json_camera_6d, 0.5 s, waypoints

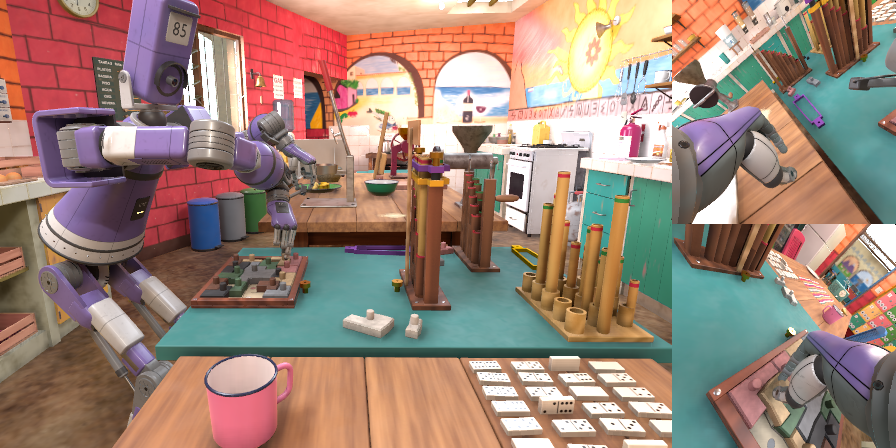R -135 78 1088, -9 98 19, 34 21 -92, 3, tips 16 33 124, 16 57 126, 7 45 63, -10 43 56. L -104 -123 1331, 1 97 23, -99 -2 13, 14, tips 15 -26 125, 15 -67 125, 6 -44 74, -10 -40 66. Base. Camera 1128, -1 -97 -22
{"right": {"position": [-0.135, 0.078, 1.088], "rotation": [0.936, 0.019, 0.351, 0.340, 0.208, -0.917], "gripper": 0.003, "thumb": [0.016, 0.033, 0.124], "index": [0.016, 0.057, 0.126], "middle": [0.007, 0.045, 0.063], "ring": [-0.010, 0.043, 0.056]}, "left": {"position": [-0.104, -0.123, 1.331], "rotation": [-0.132, 0.227, -0.965, -0.991, -0.020, 0.131], "gripper": 0.014, "thumb": [0.015, -0.026, 0.125], "index": [0.015, -0.067, 0.125], "middle": [0.006, -0.044, 0.074], "ring": [-0.010, -0.040, 0.066]}, "base": [0.000, 0.000, 0.000]}

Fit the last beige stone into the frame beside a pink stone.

{"right": {"position": [-0.134, 0.085, 1.090], "rotation": [0.936, 0.018, 0.351, 0.340, 0.209, -0.917], "gripper": 0.000, "thumb": [0.017, 0.047, 0.120], "index": [0.018, 0.046, 0.122], "middle": [0.007, 0.045, 0.063], "ring": [-0.010, 0.043, 0.056]}, "left": {"position": [-0.104, -0.123, 1.331], "rotation": [-0.132, 0.227, -0.965, -0.991, -0.020, 0.131], "gripper": 0.014, "thumb": [0.016, -0.026, 0.125], "index": [0.015, -0.067, 0.125], "middle": [0.007, -0.044, 0.073], "ring": [-0.010, -0.041, 0.065]}, "base": [0.000, 0.000, 0.000]}
